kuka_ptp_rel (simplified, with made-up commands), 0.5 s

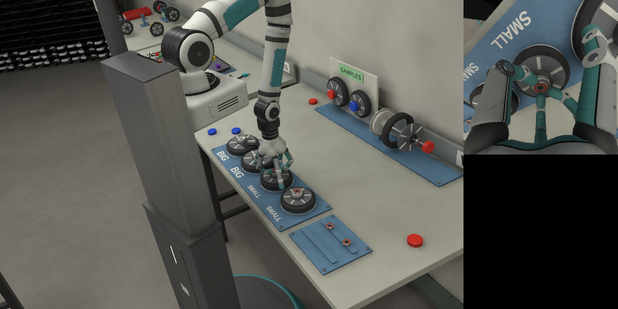R joints 2 66 133 0 -20 11, 303 -10 59, 0 0 -100, 97 -23 0, 26, tips 0 -21 133, 94 -31 142, 12 17 133, -12 17 133, -102 -33 139. Torso joints 932. Base. Camera -506 -1010 957, 46 72 -53, 77 -61 -17

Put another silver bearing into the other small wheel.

PTP_REL {A1 0.11, A2 -1.43, A3 0.95, A4 0.01, A5 0.49, A6 -0.12}
GRIP(12.7)
SET_thumb({thumb_x 0.0, thumb_y 8.0, thumb_z 0.1})
SET_index({index_x 19.4, index_y -6.0, index_z -13.2})
SET_middle({middle_x -4.7, middle_y -6.6, middle_z 0.2})
SET_ring({ring_x 4.7, ring_y -6.6, ring_z 0.2})
SET_little({little_x -10.8, little_y -2.9, little_z -8.9})
